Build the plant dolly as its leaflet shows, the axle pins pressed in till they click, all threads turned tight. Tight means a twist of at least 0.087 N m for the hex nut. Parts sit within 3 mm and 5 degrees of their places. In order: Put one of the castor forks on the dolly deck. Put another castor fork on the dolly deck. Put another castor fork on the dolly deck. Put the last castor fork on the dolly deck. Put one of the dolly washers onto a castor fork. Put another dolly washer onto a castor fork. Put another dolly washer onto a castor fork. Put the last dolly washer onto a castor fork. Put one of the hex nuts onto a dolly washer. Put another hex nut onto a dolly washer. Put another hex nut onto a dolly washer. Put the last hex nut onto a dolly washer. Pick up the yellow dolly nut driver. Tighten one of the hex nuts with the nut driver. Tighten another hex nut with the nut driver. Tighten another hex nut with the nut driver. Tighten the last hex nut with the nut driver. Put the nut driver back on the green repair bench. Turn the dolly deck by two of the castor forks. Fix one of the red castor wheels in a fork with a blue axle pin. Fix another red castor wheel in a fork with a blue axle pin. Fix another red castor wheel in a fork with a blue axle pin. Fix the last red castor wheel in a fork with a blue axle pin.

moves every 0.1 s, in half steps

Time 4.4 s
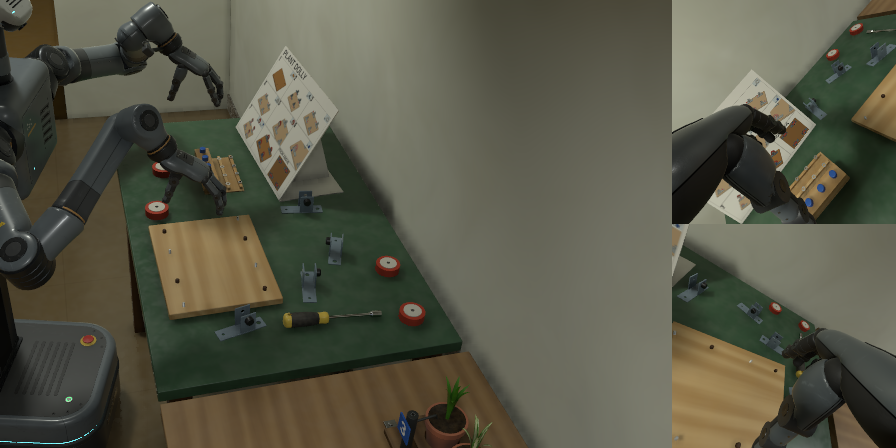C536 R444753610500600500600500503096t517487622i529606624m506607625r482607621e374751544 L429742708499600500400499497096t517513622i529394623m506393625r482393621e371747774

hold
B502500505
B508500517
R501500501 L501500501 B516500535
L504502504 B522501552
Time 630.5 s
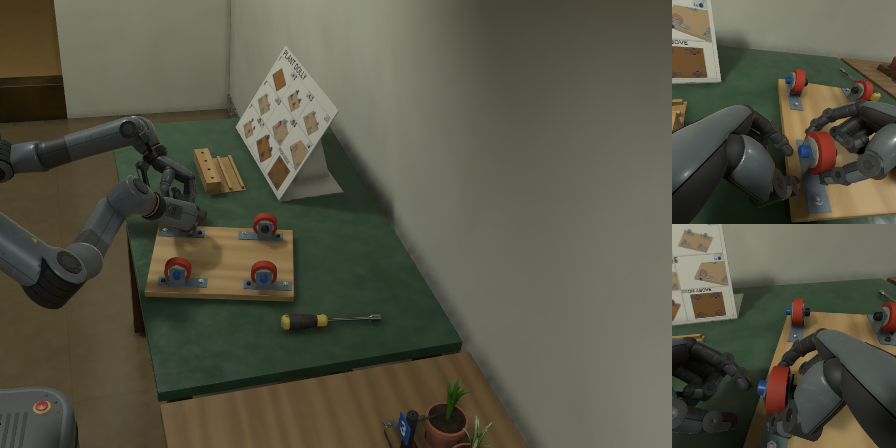C536 R432794645496579561600507497035t512511623i527581625m506545564r486543556e393746528 L426793658507568427404484476014t517475624i525433625m506456575r487460566e314772663

Rt500498500i500501500
Rt500498500i500501500
Rt501494499i500504500m500500502r500499502
Rt503491500i501511500m500499505r500499505
Rt503492500i501511500m500498507r500498506
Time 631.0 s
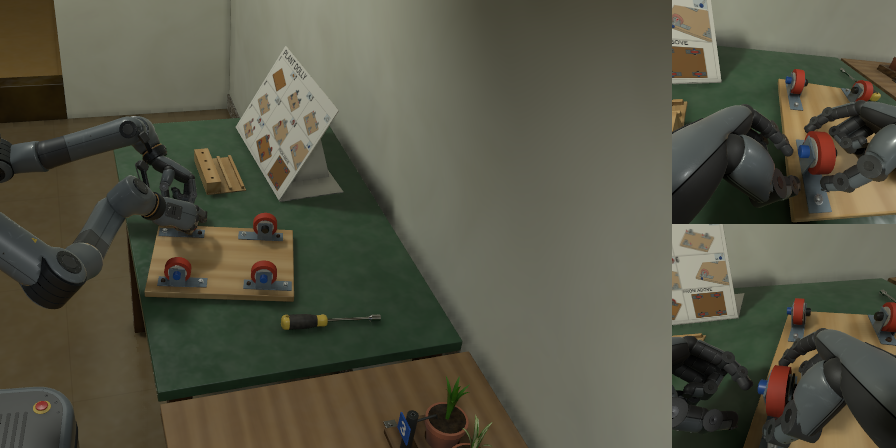C536 R432794645496579561600507498045t513505623i527588625m506545566r487542559e393746528 L426793658507568427404484476014t517475624i525433625m506456575r487460566e314772663

Rt503496501i500505500m500499507r500498506
R500496500i500499500m500500506r500499505 L500498503
R500478497i500497500 L500490520
R500454492t501501500r500500502e513480487 L497474537
R502432479e519468473 L497446540
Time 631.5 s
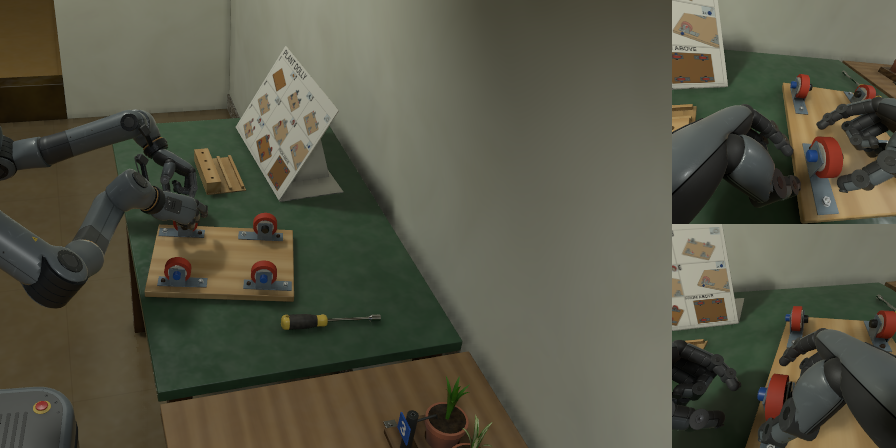C536 R432787644496579561600507497050t516501624i528591625m506544574r487540566e394744527 L426789664507568427404484476014t517475624i525433625m506456575r487460566e315772665

R502422465r500500501e517466461 L497424534
R502436462e512472460 L498430524
R500458469 L498450513
R502480484 L499474507
R501494496 L500492503
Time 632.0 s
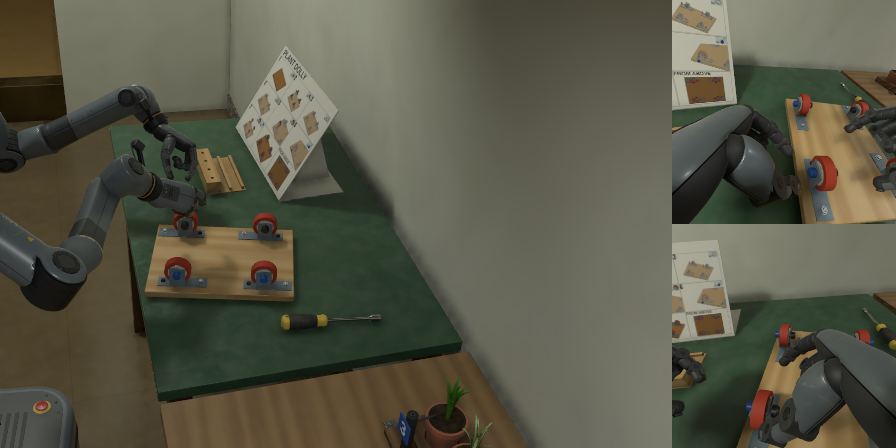C536 R432775636496579561600507497049t517502623i528591625m506544574r487540567e397738518 L425776668507568427404484476014t517475624i525433625m506456575r487460566e318769671

hold
hold
R503500480497496500500t500498500i500502500 L496492507508506500500t500503500i500497500
R505500456493492499500t500492500i500508500 L489486520517514500500t500508500i501492500
R508498431489488497500e498466438 L480486534530522499500t500514500i501487500
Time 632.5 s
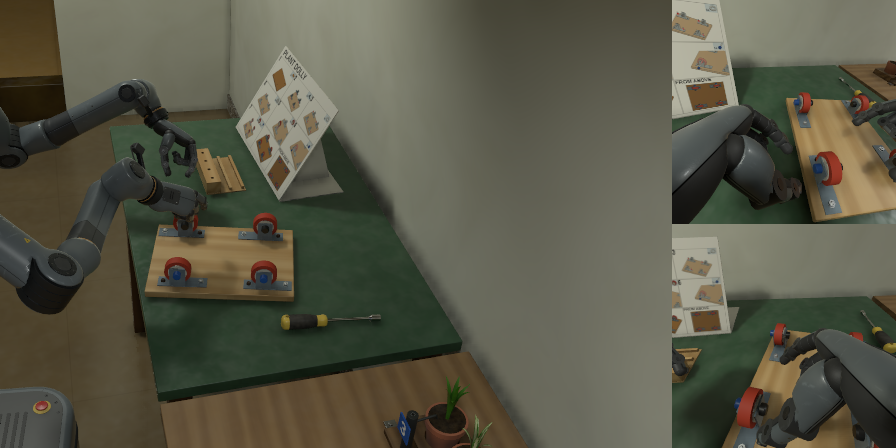C536 R433775630494582558600506501057t516496624i528596625m506544574r487540567e396736514 L424774672502574433403486481022t517480624i526427625m506456575r487460566e318768673

R509496412486482497500e493450422 L471490548538528496500t500517500i501484500
R512496398483480497500e486440412 L464492558545534495500t500518500i501483500
R512496390483478497500e478434412 L460494565550538493500t500518500i501483500
R512496390482478496500e471430416 L460496565550538490500t500513500i501487500
R512496390482478496500e465428425 L459496563548538489500
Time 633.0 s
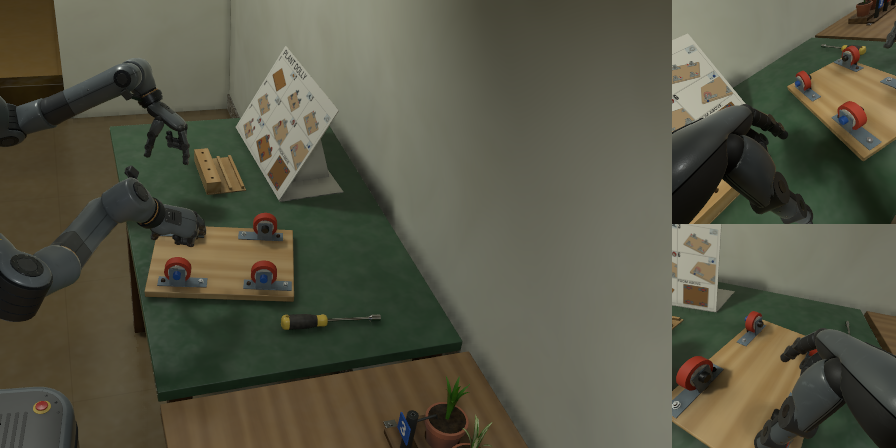C536 R436774601488590542598504519061t516494623i528599625m506544574r487540567e391720492 L413774689493596472401496510061t516506624i528402625m506456575r487460566e313761686

R512498390482478496500e459428430 L460498559544536488500i500498500
R512498390483478494500e455426437 L466500551538530488500
R511498388482478493500 L474498537528522489500
R514496388482478493500 L483498523518514493500
R514498388483478491500 L493500510509508497500
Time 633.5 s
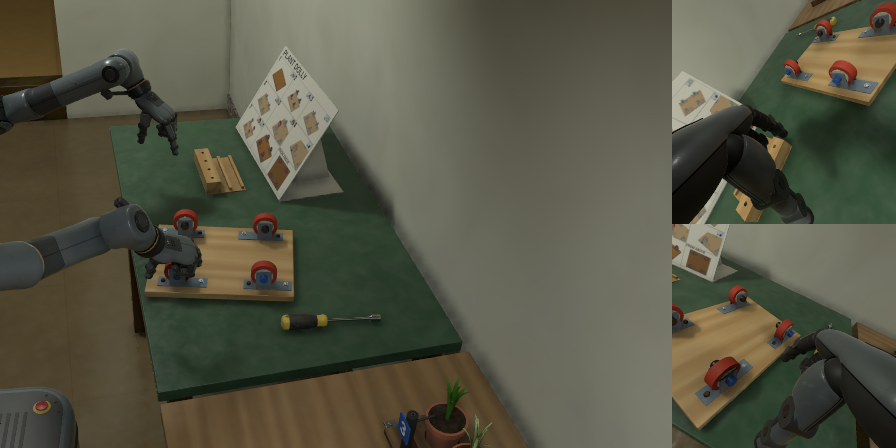C536 R439774570487596525592503539061t516494623i528599625m506544574r487540567e379701476 L406773701500600500405500531062t516507624i528401625m506456575r487460566e304757691

R512498390485478490500
R509498390485478490500 L500500500500500500500
R511498388485478490500
R511498388485478490500
R509500390485480490500
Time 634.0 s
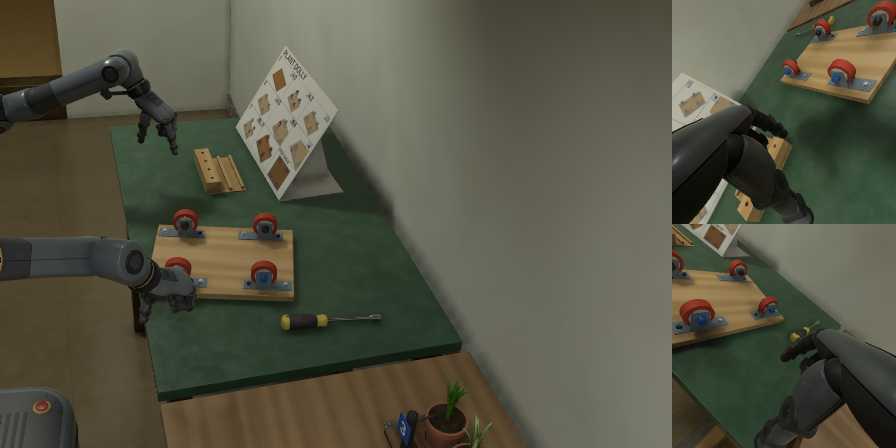C536 R442774543492599511584501555061t516494623i528599625m506544574r487540567e365688469 L406773701500600500405500531062t516506624i528401625m506456575r487460566e304757691

R509498398486480489500
R508500408487482490500
R506500429490486493500
R505500453493490496500
R502498479
